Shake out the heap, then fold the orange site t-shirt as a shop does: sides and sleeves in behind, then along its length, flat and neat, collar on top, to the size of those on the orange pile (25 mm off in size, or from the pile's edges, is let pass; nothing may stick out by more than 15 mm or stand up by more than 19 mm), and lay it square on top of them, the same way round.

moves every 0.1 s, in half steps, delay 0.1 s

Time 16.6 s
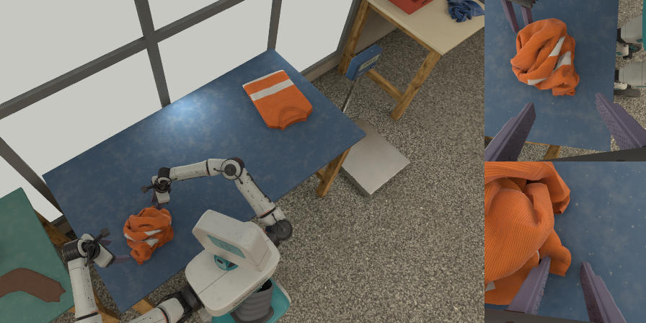C561 R409922426469594487462501593045e502837434 L393861356521594527579500438090e405816270

hold
hold
R500504500500500500494
R500506500
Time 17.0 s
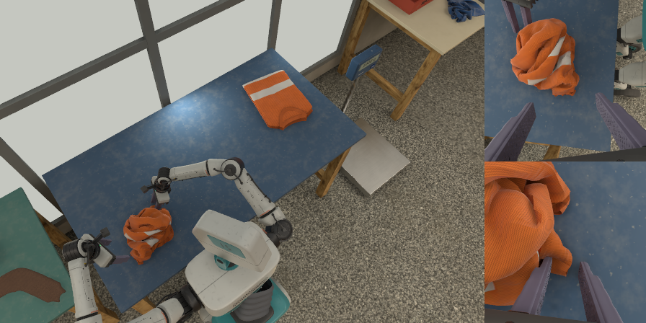C561 R409922426469594486462501593034e502837434 L393861356521594527579500438090e405816270

R500506500502500501495
hold
R499506502
R499506502500500500497
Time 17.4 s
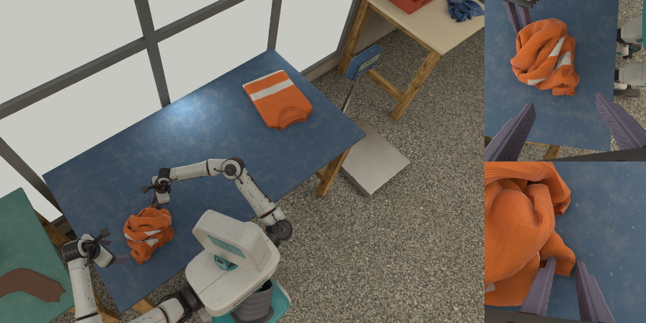C561 R409922426468594487462500593029e502836435 L393861356521594527579500438090e405816270

hold
hold
R500506500501500498497
R500506500501500498497
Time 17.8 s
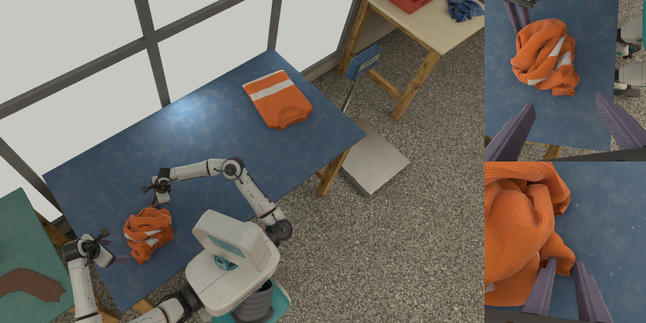C561 R409922426468594487462501593023e502837434 L393861356521594527579500438090e405816270

R499506502500500500497
hold
hold
hold
